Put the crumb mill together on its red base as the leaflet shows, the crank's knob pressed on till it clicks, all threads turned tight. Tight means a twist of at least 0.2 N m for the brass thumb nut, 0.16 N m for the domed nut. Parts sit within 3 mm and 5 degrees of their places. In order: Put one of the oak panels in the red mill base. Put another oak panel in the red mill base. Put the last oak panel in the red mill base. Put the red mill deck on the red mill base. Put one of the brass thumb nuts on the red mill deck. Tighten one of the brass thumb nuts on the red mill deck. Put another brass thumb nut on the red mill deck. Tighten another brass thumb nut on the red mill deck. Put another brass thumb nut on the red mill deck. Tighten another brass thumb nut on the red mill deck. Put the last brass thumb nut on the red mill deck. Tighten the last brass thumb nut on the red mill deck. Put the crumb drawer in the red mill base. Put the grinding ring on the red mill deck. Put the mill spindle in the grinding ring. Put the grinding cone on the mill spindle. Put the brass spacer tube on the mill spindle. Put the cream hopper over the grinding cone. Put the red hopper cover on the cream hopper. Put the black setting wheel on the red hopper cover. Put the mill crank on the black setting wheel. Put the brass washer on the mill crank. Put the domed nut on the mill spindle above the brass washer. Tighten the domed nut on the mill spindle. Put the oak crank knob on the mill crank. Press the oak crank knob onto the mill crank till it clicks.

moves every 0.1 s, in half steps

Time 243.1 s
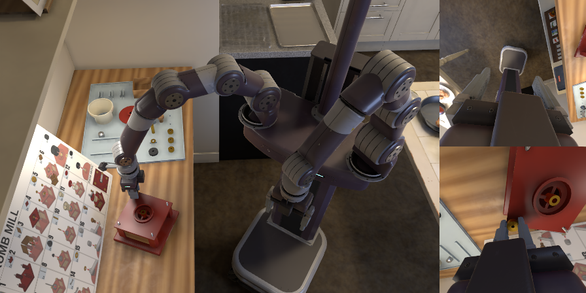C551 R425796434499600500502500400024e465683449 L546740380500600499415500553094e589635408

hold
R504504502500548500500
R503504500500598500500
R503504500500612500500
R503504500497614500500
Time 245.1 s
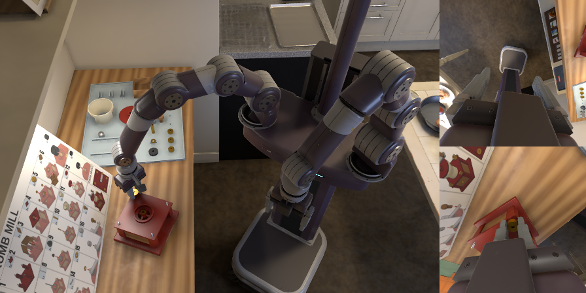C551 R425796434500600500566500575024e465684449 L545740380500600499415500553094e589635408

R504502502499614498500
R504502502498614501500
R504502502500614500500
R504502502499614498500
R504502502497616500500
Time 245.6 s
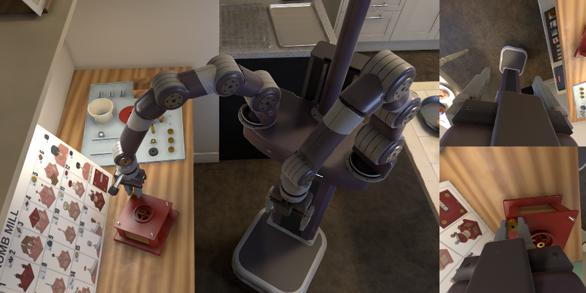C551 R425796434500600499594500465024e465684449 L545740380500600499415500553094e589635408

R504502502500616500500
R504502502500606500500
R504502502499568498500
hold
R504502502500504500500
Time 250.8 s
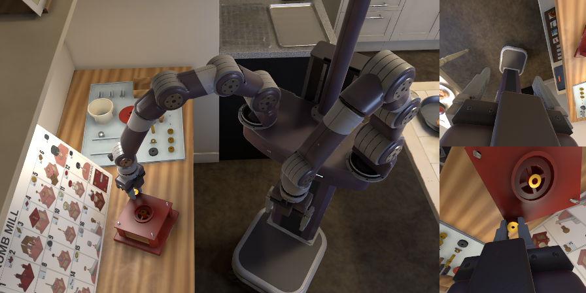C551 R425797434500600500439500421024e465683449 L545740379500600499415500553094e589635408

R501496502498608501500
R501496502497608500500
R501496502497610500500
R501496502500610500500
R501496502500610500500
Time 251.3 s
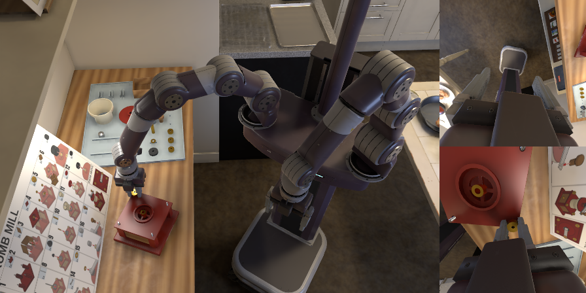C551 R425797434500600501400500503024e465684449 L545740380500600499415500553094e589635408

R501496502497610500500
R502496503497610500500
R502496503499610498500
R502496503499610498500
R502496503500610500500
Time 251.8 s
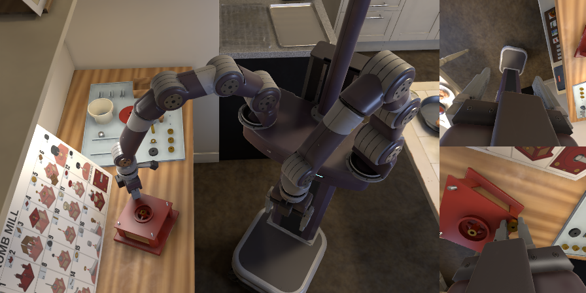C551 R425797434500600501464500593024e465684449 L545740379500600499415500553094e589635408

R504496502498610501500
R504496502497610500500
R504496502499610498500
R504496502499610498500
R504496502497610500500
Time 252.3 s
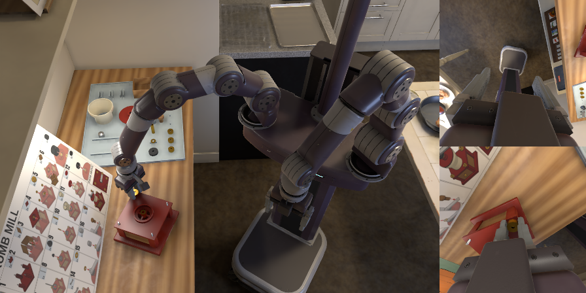C551 R425797434501600500563500578024e465684449 L545740380500600499415500553094e589635408

R504496502498608501500
R504496502500610500500
R504496502497610500500
R504496502498610501500
R504496502500610500500
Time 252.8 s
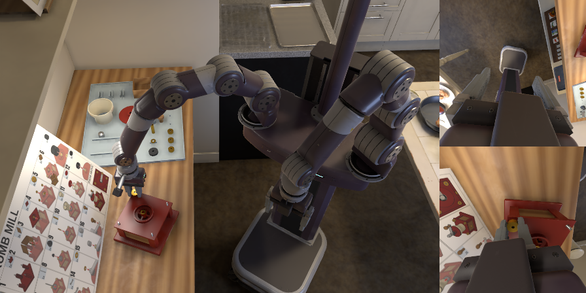C551 R425797434500600499598500483024e465683449 L545740380500600499415500553094e589635408

R503496500499608498500
R503496500499608498500
R503496500500600500500
R503496500500562500500
R503496500498522501500
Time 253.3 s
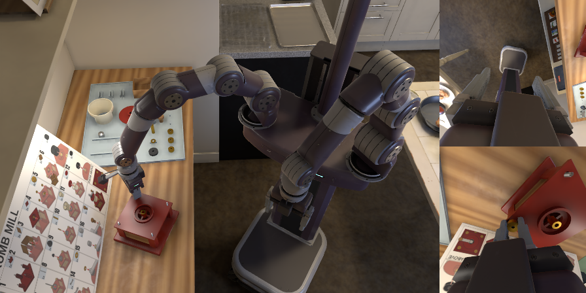C551 R425797434499600500556500417024e465683449 L545740380500600499415500553094e589635408

hold
R503496500500500500500
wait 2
R503496500500500500510
R503496500500500500508
hold
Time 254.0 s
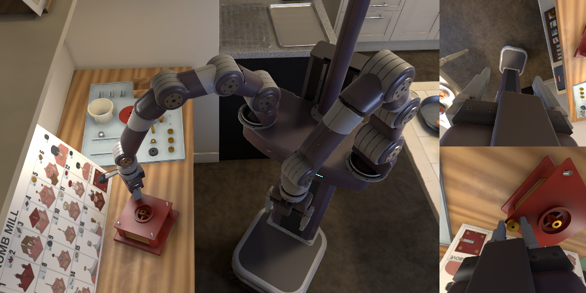C551 R425797434499600500556500417032e465683449 L545740380500600499415500553094e589635408

hold
R504498502500492500500
R504498502500452500500
R503498500500412500500
R501498502501394502500
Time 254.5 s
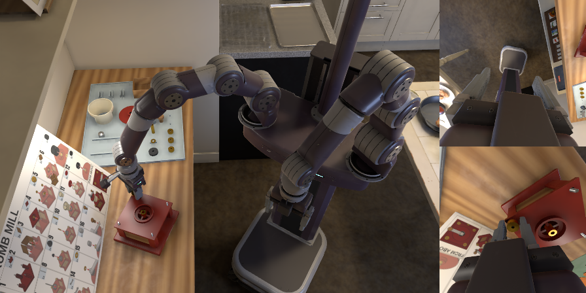C551 R425797434500600500581500441032e465683449 L545740380500600499415500553094e589635408

R501498502501390502500
R503498500500390500500
R503498500500390500500
R503496500501390502500
R503496500501390502500
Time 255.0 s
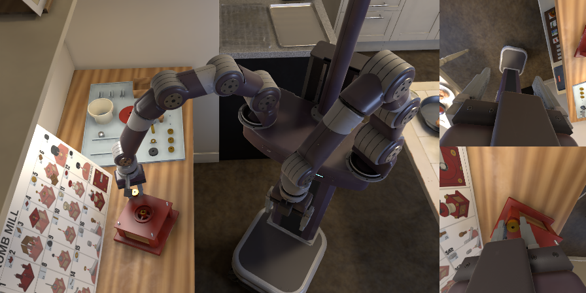C551 R425797434500600500591500542032e465683449 L545740380500600499415500553094e589635408

R503498500500390500500
R501498502502392499500
R501498502501390502500
R503498500501390502500
R504496502501392502500
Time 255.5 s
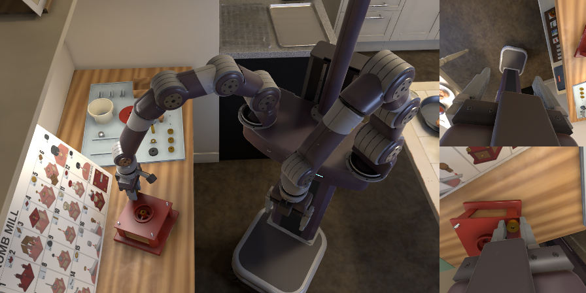C551 R425797434500600500507500600032e465684449 L545740380500600499415500553094e589635408

R503496500500392500500
R503498500503390500500
R503498500501390502500
R503498500500392500500
R503498500501392502500
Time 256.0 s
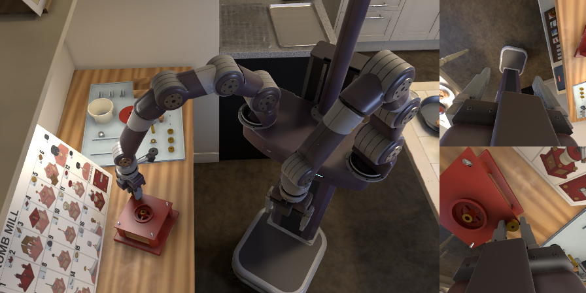C551 R425797434500600500417500556032e465684449 L545740380500600499415500553094e589635408

R503498500501390502500
R503496500501390502500
R503496500501390502500
R503498500501392502500
R503498500501392502500
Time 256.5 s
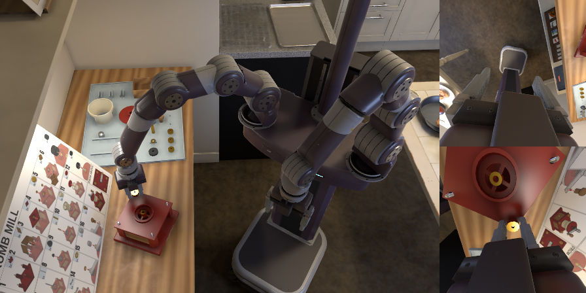C551 R425797434499600500406500465032e465684449 L545740380500600499415500553094e589635408

R503498500501390502500
R503498500501390502500
R504498502501398502500
R503496500500438500500
R503496500500480500500
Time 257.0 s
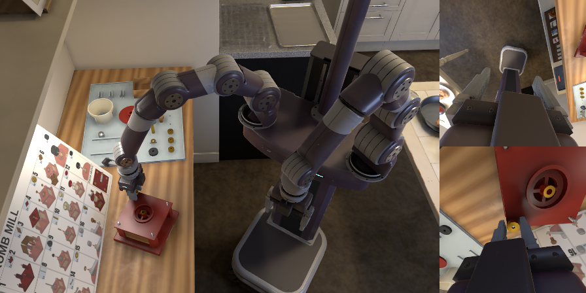C551 R425797434499600500480500402032e465683449 L545740380500600499415500553094e589635408

hold
hold
R501498502500500500495
hold
R503498500500500500495
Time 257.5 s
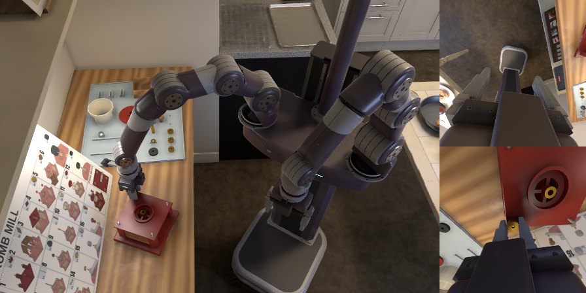C551 R425797434499600500481500402027e465684449 L545740380500600499415500553094e589635408

hold
R503496500500500500495
hold
R503496500500508500500
R503498500500548500500
R503498500500588500500
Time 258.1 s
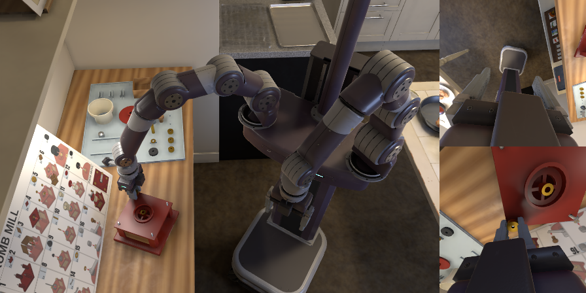C551 R425797434499600500466500406023e465684449 L545740380500600499415500553094e589635408

R503498500500606500500
R503496500497610500500
R503498500497610500500
R503498500499610498500
R503498500500608500500
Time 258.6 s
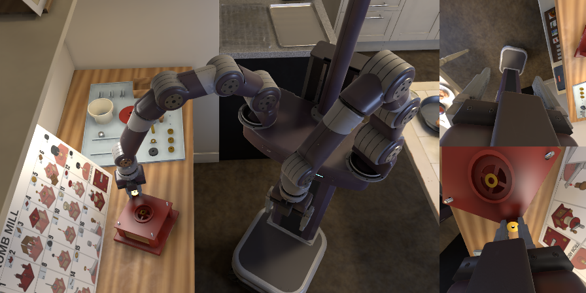C551 R425797434500600501404500472024e465684449 L545740380500600499415500553094e589635408

R503498500500608500500
R501498502497610500500
R501496502497610500500
R501496502499610498500
R501498502499610498500
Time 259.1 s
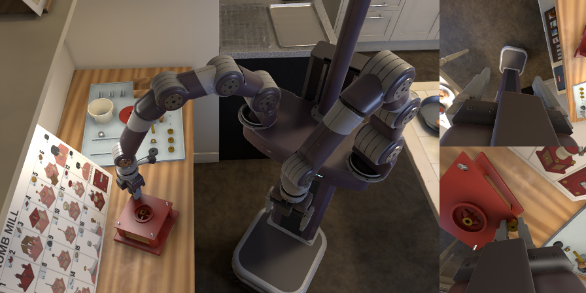C551 R425797434501600501436500577024e465684449 L545740379500600499415500553094e589635408

R501498502498610501500
R501498502498608501500
R501498502497610500500
R501496502497610500500
R501496502498610501500
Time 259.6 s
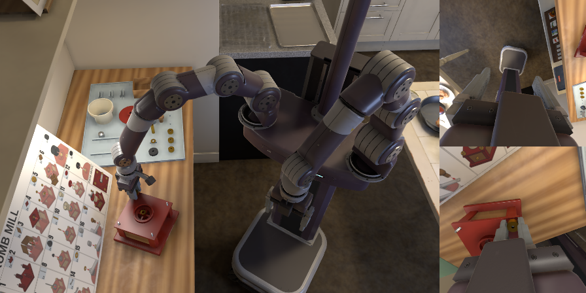C551 R425797434501600500536500593024e465684449 L545740379500600499415500553094e589635408

R501496502498610501500
R502498503498610501500
R502498503498608501500
R502496503498610501500
R502496503498610501500
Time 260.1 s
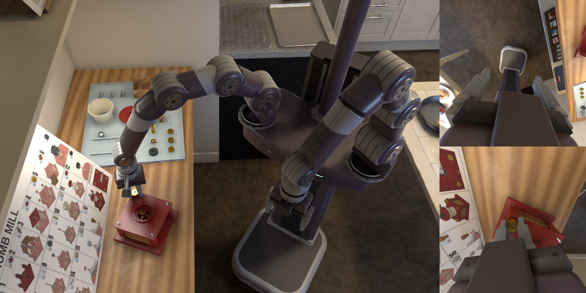C551 R425797434500600500599500515024e465684449 L545740379500600499415500553094e589635408

R502496503498610501500
R502498503498608501500
R504498502500610500500
R504498502499602498500
R504498502499562498500
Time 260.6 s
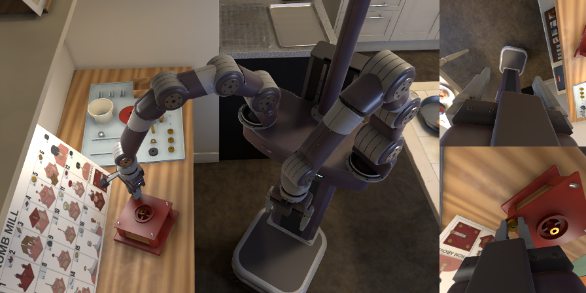C551 R425797434499600500570500429024e465684449 L545740380500600499415500553094e589635408

R504496502500522500500
hold
hold
R504496502500500500510
R504496502500500500508
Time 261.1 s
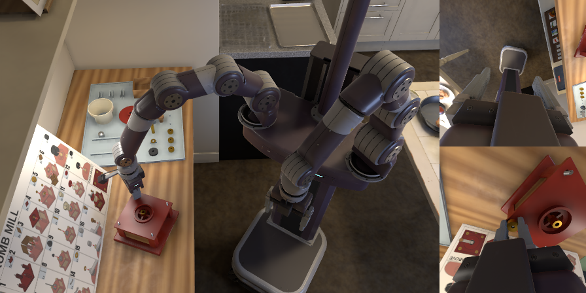C551 R425797434500600500555500417034e465684449 L545740380500600499415500553094e589635408

hold
hold
R502498499500490500500
R503498500500452500500
R501498502501412502500
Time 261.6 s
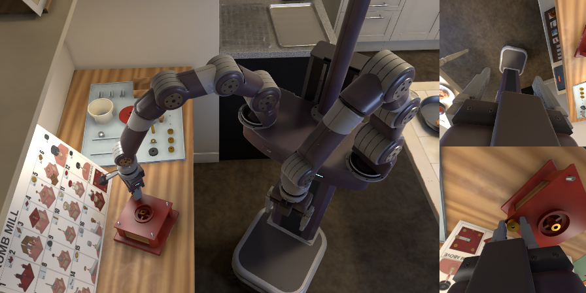C551 R425797434500600499562500422031e465684449 L545740380500600499415500553094e589635408

R501498502501394502500
R503498500500390500500
R504498502500390500500
R502498503501392502500
R501496502501390502500
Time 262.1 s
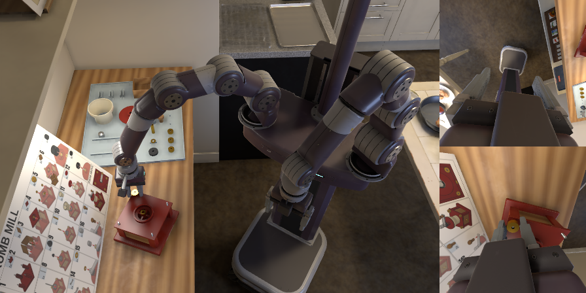C551 R425797435500600500598500522031e465684449 L545740380500600499415500553094e589635408

R502496499500390500500
R503498500500392500500
R503498500501390502500
R503498500501390502500
R503498500503390500500
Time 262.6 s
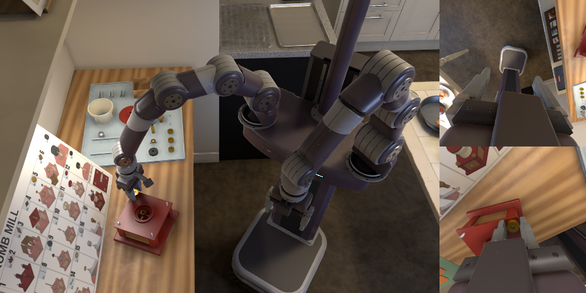C551 R425797434500600500529500596031e465684449 L545740380500600499415500553094e589635408

R503498500503390500500
R502496499500392500500
R503496500500390500500
R503498500501390502500
R503498500501390502500
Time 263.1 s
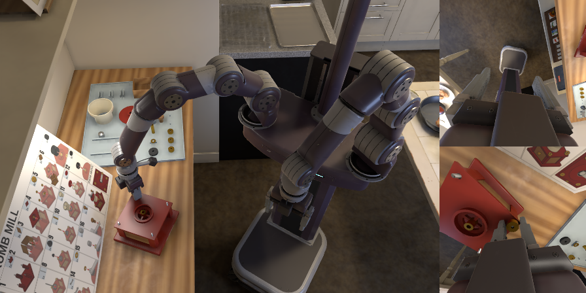C551 R425797434500600500439500579031e465684449 L545740380500600499415500553094e589635408

R503498500501390502500
R503496500501390502500
R503496500502390499500
R503498500502392499500
R503498500501392502500
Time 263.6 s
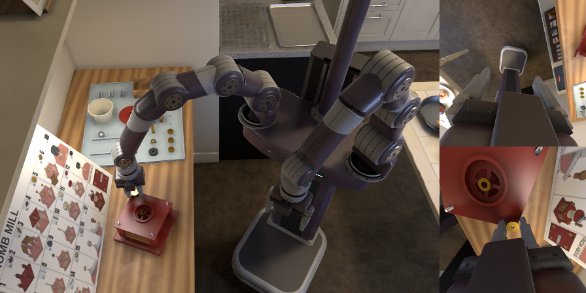C551 R425797434500600501403501475031e465684449 L545740380500600499415500553094e589635408

R504498502500390503500
R504498502501390502500
R504498502501390502500
R503496500500398500500
R503496500500438500500
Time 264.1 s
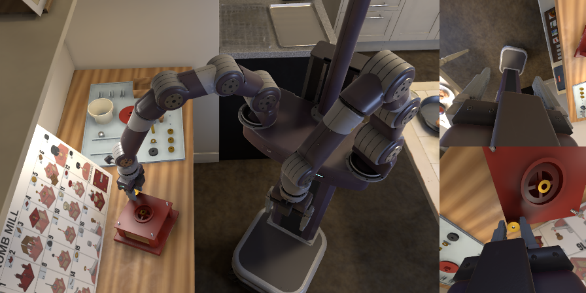C551 R425797434499600500472500404031e465684449 L545740380500600499415500553094e589635408

hold
R503498500
hold
R503498500500500500495
hold
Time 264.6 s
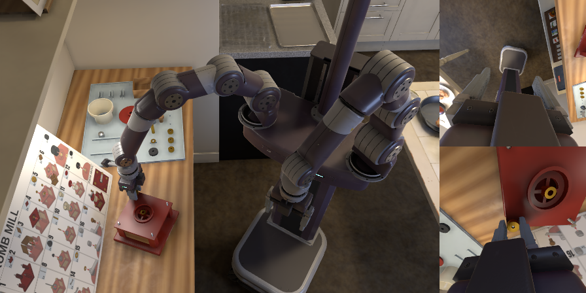C551 R425797434500600500481500402026e465684449 L545740380500600499415500553094e589635408

R503498500500500500495
hold
R501496502500500500495
hold
R503496500500508500500
R503498500500548500500
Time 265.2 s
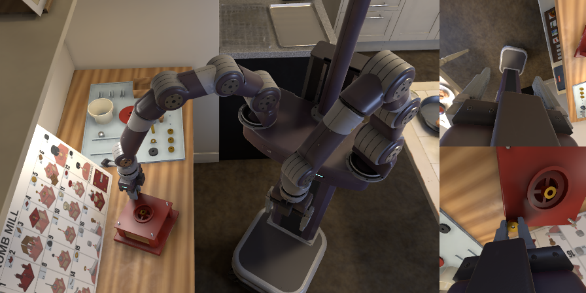C551 R425797434500600500479500402024e465684449 L545740380500600499415500553094e589635408

R501498502498588501500
R501498502498606501500
R501498502500608500500
R501498502500608500500
R501498502497608500500
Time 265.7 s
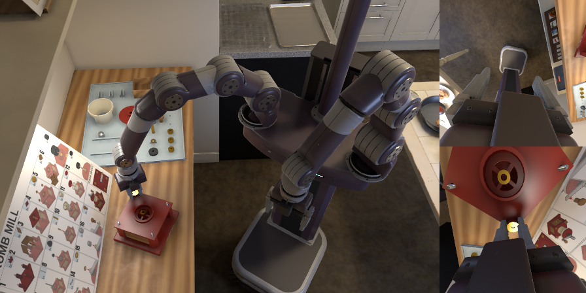C551 R425797434500600501408500462023e465684449 L545740380500600499415500553094e589635408

R501498502497610500500
R501498502500610500500
R501498502500610500500
R501498502500608500500
R501498502497610500500
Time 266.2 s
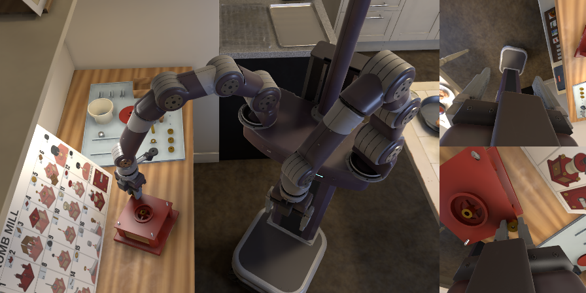C551 R425797434500600501422499562023e465684449 L545740380500600499415500553094e589635408

R501498502497610500500
R502498503499610498500
R502498503499610498500
R502498503498610501500
R502496503498608501500
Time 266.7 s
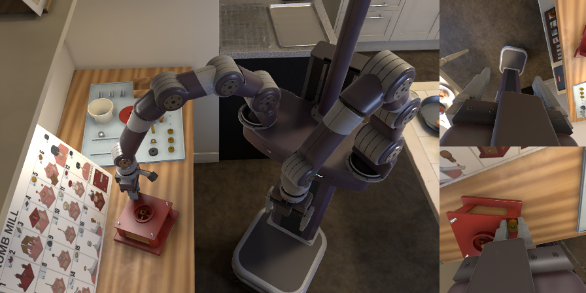C551 R425797434501600501505499600024e465684449 L545740379500600499415500553094e589635408

R502496503497608500500
R502498503497610500500
R502498503498610501500
R504498502500608500500
R504498502498608501500
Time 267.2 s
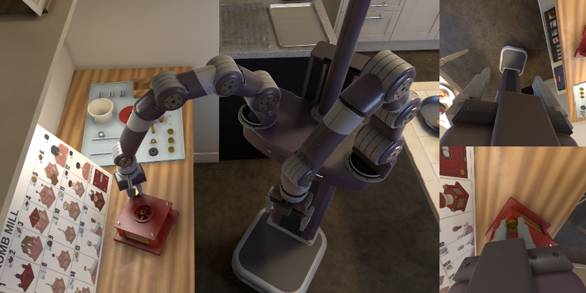C551 R425797434500600500593500536023e465684449 L545740380500600499415500553094e589635408

R504496502498610501500
R504496502499610498500
R504498502499610498500
R503498500500610500500
R503498500500602500500
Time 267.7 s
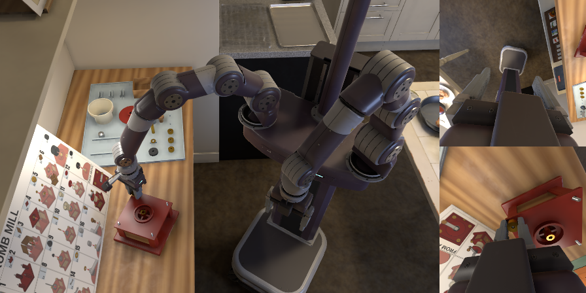C551 R425797434500600500583500444024e465684449 L545740380500600499415500553094e589635408

R503498500500562500500
R503496500500520500500
hold
hold
R503496500500500500510
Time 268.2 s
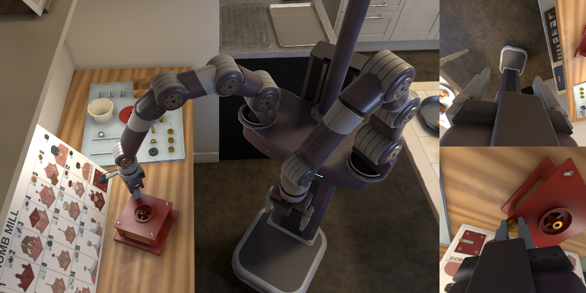C551 R425797434500600500556500417023e465684449 L545740380500600499415500553094e589635408

R503496500500500500508
hold
hold
R502498503500492500500
R502498503500452500500
